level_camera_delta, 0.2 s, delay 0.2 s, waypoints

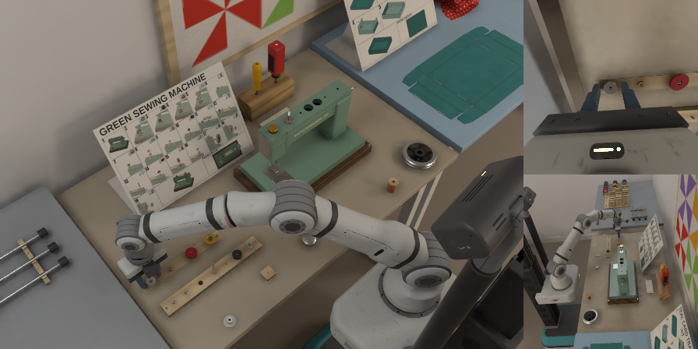R -288 1272 638, 1 100 0, 76 -1 65, 39. Base. Camera 2079, 0 79 61, 100 0 0

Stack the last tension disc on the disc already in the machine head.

R501508497499500500499
